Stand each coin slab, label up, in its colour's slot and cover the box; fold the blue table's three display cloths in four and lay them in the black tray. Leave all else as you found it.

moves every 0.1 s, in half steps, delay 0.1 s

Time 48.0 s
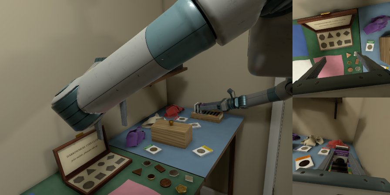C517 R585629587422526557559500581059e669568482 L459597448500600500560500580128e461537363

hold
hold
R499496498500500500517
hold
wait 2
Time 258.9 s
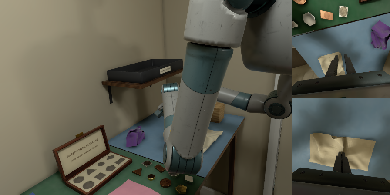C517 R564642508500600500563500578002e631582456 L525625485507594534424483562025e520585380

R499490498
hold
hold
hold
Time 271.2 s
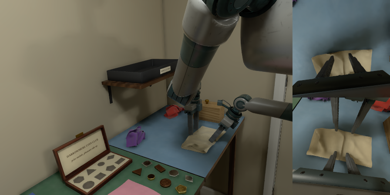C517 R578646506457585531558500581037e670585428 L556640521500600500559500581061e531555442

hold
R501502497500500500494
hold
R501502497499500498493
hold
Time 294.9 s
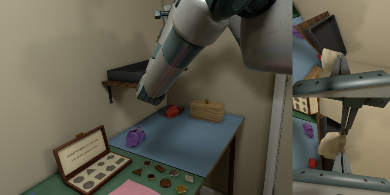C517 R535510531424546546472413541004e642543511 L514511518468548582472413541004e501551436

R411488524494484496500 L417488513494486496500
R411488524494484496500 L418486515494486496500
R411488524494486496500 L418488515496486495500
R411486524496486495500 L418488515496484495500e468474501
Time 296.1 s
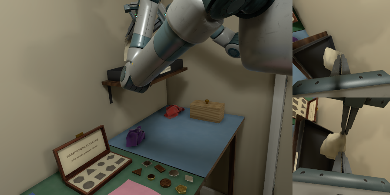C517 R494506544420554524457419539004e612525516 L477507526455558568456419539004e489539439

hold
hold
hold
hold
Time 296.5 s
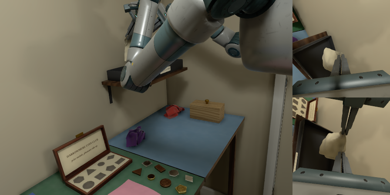C517 R494506544420555524457419539004e612524516 L477506526455557568456419539004e488539439

hold
L504498499
R504498499
hold
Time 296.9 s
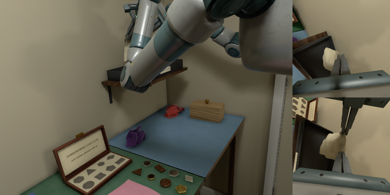C517 R494506544420555524457419539004e612524516 L477507526455558568456419539004e488539439

L504498499
hold
hold
hold
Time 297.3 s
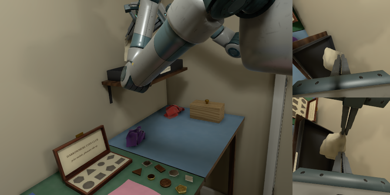C517 R494506544420555524457419539004e612524516 L477507526455558568456419539004e489539439

hold
hold
R492500501499498498500 L492500501499500498500
R479504508497498497500 L481504507499498496500
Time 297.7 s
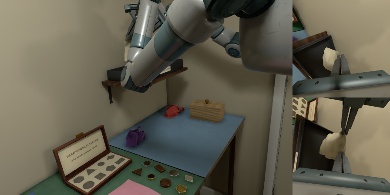C517 R494506544420555524457419539004e612524516 L477507526455558568456419539004e489539439

R464508518495496493500 L465508516496496495500
R452512525495496491500 L455512522493494492500e487482505
R445514530492494490500 L448516526493494492500e485476506
R441514531492494490500 L446516527492494490500
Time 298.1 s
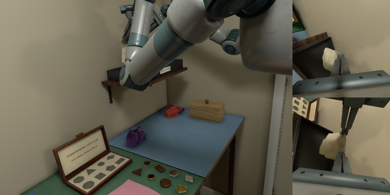C517 R488508548421558520452422541004e607521516 L471509530455561565453422541004e488538440

R445518530492494490500 L448518526494494490500
R449520528495494491500 L452520525494494490500
R455528524494496490500 L460528520492494490500
R463536521491496488500 L468536517491494488500
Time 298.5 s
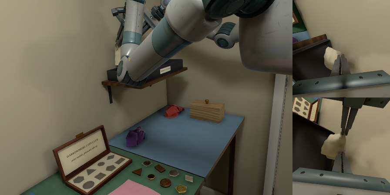C517 R478512554424564514446427542004e598512515 L462512535457567561446427542004e486534441

R472546515491496487500 L475548514491494488500
R477552513491496487500 L480554510491494487500
R485550510494496490500 L487550505491496488500
R490538506495496491500 L493538503495498491500e500500500
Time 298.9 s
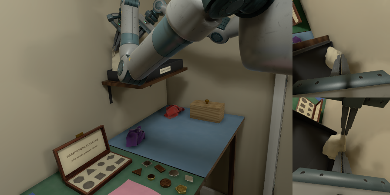C517 R472520557429570508439434545004e590505512 L457521538460574555440434545004e486533442

R496522501 L496522501498498494500e497498499
R501508497
hold
hold
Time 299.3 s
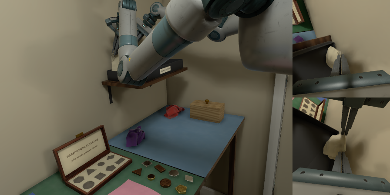C517 R471524558431572505437437545004e586503511 L456525538462576553437437545004e486533442

hold
L504498499
hold
hold
R506498498 L504496499
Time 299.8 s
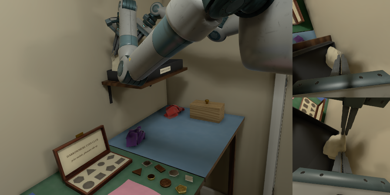C517 R471524558431572505437437545004e587503511 L456525538462576553437437545004e486533442

hold
hold
R505496496 L504496499
hold
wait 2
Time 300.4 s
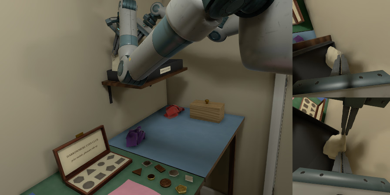C517 R472524558431572505437437545004e587503511 L456525538462576553437437545004e486533442

R510502492 L510502492
R517508487 L518508486
R529516480 L529516480
R537520475 L536520476498500501500
R543524473499500498500 L540526472
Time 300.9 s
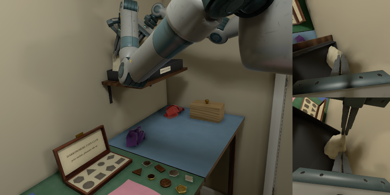C517 R473526556431572506437437545004e589506512 L458527537462576553437437545004e487536441

R542528471497500499500 L542528471497500499500
R542530471 L540530472
R540530470497500497500 L539530472499500496500
R540532472 L539532472499500496500e513528484
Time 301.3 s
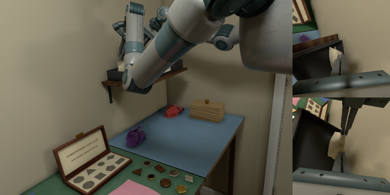C517 R480531551432573505437437546004e596516513 L465531532462576553437437546004e490542438

R538532470496498495500 L539532472496500495500
R539534472496500495500 L539536472496500495500
R537536473495500493500 L537536473495500493500
R535538474495500493500 L537538475495500493500
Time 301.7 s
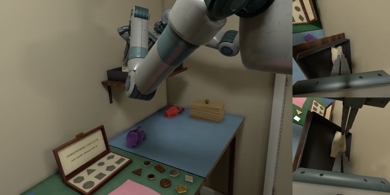C517 R487536547433574504436440547004e602522513 L471537527464578551435440547004e493547435

R536538476495498493500 L536538476495500493500
R534540476495498491500 L534540476493500492500
R534542476495500491500 L531540475493500492500
R530542478494500490500 L530542478492500490500
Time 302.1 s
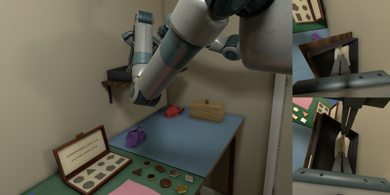C517 R492543543436577502433444548004e607527512 L477544523467581549433444548004e497552432

R530542478492500490500 L528544478494500490500e512522487
R523536482492500490500 L525536482495500491500
R518528485 L518530485495500493500
R511516489 L512516491
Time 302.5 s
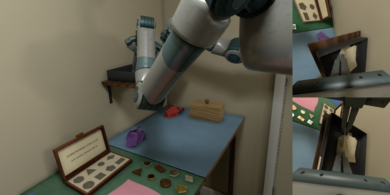C517 R497551540441581499430450551004e609531511 L482552520472584546430449551004e499556430

R506508493
R503500497499498498500
hold
R501498497 L501498497
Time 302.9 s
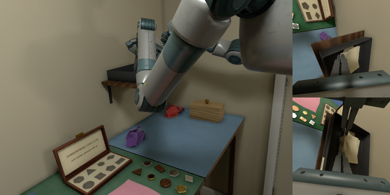C517 R498553539442581498429451551004e610532511 L483554519473585545429451551004e500557429

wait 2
R501498497
L499498496
R499498498
hold
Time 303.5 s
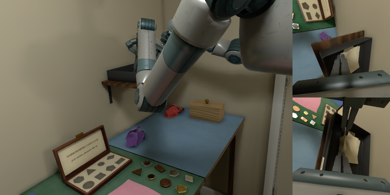C517 R498553539442582497429452551004e610532511 L483554519473585545429451551004e500557429

hold
hold
R498488501503502501500 L498486501503500501500
R495474504504502505500 L495474504503500503500
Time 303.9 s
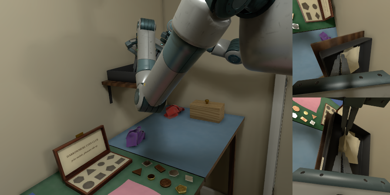C517 R498553539442582497429452551004e609532511 L482554519473585545429451551004e500557429

R490458508505500509500 L488456509505500507500
R485444512506500510500 L485444512506500510500
R482436514508500510500 L482436515508500510500
R480434514508500510500 L480436516508500510500e478466521
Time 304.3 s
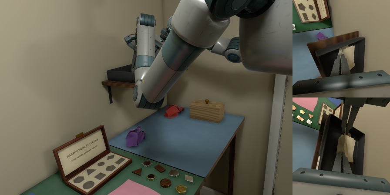C517 R496546541439579500431447550004e609530512 L480547521470583547431447550004e499554431

R477436518508500510500 L475436518508500510500e476464520
R474440521507500512500 L471440520507500512500e476464520
R468444523506500510500 L468442523506500510500e477464519
R465448526506500510500 L465446526508500510500
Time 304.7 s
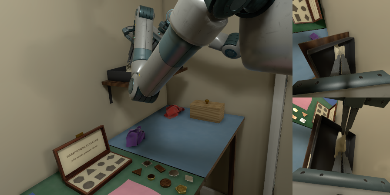C517 R491536544434575503435441547004e607525514 L476537525465579551435441547004e495549435

R461446528508500510500 L461448528507500508500
R461452526507500508500 L459450527507500508500
R460454528505500507500 L458454529505500509500
R458460529504500505500 L458460529505500507500
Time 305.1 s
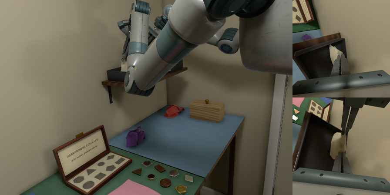C517 R485528549430572506438436545004e602519514 L469528530461575554438436545004e492543438

R454468531 L455470532
R451476534 L453476533
R451488534500502500500 L451486534499500498500e480462514
R455496532499502498500 L452496531499500496500e482462514
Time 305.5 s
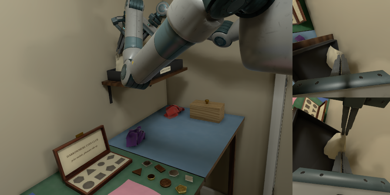C517 R476523555429571506438435544004e594510513 L461524536460574554439434544004e489537441

R463512527499502496500 L461512526498500494500e486474508
R471522520498500494500 L471522520498500494500
R483530513496500495500 L483530513
R493528505 L494528507499500496500
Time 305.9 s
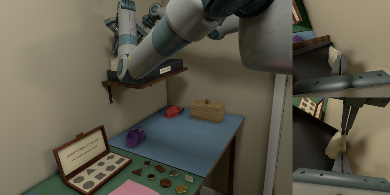C517 R469525560431572505437437545004e585501510 L454526541462576553437437545004e486532442

R502520499499502498500
L502508499
L504500499
hold
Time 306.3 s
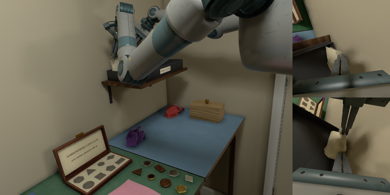C517 R469529561432573505436438546004e582499509 L453530542463577552436438546004e487533442

hold
hold
hold
hold
R506496498 L504498500
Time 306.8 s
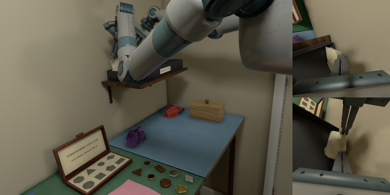C517 R469529561432573505436438546004e582499509 L453530541463577552436438546004e487533442

hold
hold
R505496496
hold
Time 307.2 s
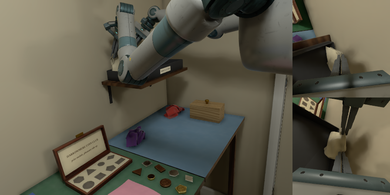C517 R469529561432573505436438546004e582499509 L453530542463577552436438546004e487533442

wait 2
R512500491 L510498492
R520502486 L517502487501500502500
R531508480 L529508480
R539512474501500502500 L537510475
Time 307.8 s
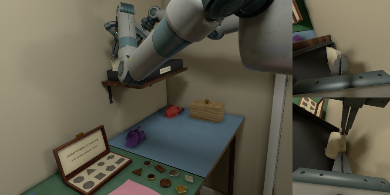C517 R470529560432573505436438546004e584501509 L454530541463577552436438546004e487534442

R542514471 L542514471
R544516470 L542516471
R544518468 L540518472
R542520469497498499500 L540520472497500499500e510526488
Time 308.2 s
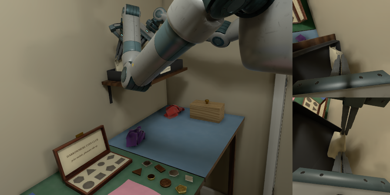C517 R476531556432573506437437546004e592511512 L460532537463576553437437545004e490539439

R540522470 L540522472e510524488
R539524472497498497500 L540524472497500497500
R539526472496500495500 L539526472497500497500
R539526472496500495500 L539526472496500495500
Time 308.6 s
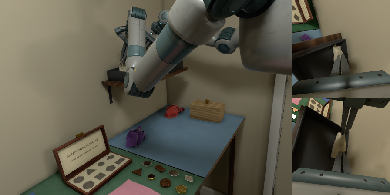C517 R482536551432573505436438546004e599519513 L467537532463577552436438546004e492544437

R539530472496500495500 L537528473496500495500
R537530473498500494500 L537528473496500495500
R535532474495500493500 L535532474495500493500
R536532476495500491500 L536532476495500493500
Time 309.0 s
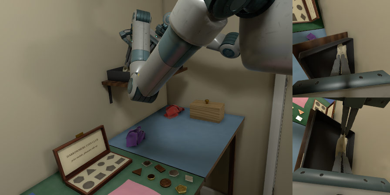C517 R489541547434575503435441548004e604525512 L473542527465579550435441547004e495549434

R533534474495498491500 L534534476495500491500
R533536474495498491500 L532536477495500491500e513518489
R532534477494500490500 L531536475492500490500
R532536477492500490500 L532536477492500490500
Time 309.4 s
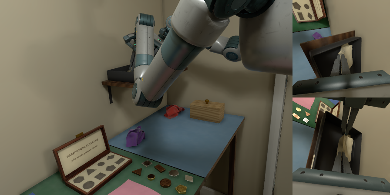C517 R494547543438578501432446549004e608529512 L479548524469582548432446549004e498553432

R526530479492500490500 L529530480494500490500
R521524483493500492500 L521524483495500491500
L513514489
R507506495499500496500
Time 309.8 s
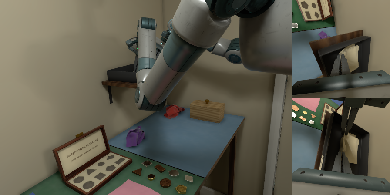C517 R499552540442582497429452551004e610531512 L483554520474586545429452551004e501556430

R503500497 L503500497499500498500
hold
hold
hold
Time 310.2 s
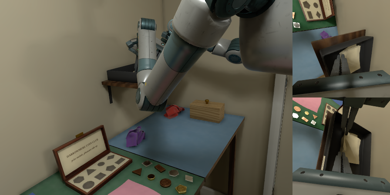C517 R499553539444582497428453552004e610531512 L484554520475586544428453552004e501556430

hold
R499498498
L499498498
hold
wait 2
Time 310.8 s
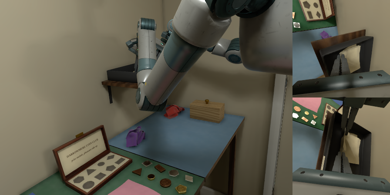C517 R499553539444583497428453552004e610531512 L484554520475586544428453552004e501556430

R499496498500500500510 L501496497500500500510
R499494498500500500518 L499494498500500500518
hold
hold
